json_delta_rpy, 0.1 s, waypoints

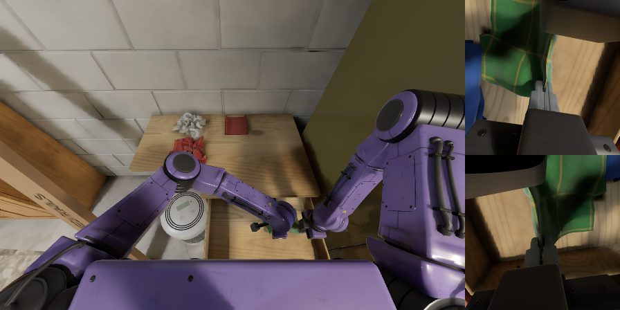R 251 -297 811, 1 5 -100, 100 0 1, 8. L 250 -182 813, 0 -14 -99, -100 1 0, 3. Base. Head 0 54. Camera 123 0 1529, 58 0 -81, 0 -100 0

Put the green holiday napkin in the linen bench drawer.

{"right": {"position": {"x": -35.0, "y": 0.0, "z": -40.0}, "rotation": {"roll": -0.1, "pitch": 0.4, "yaw": 0.8}, "grip": 0.06}, "left": {"position": {"x": -40.0, "y": 0.1, "z": -40.0}, "rotation": {"roll": -0.8, "pitch": 0.0, "yaw": 0.0}, "grip": 0.02}, "head": {"pan": 0.0, "tilt": -0.1}}
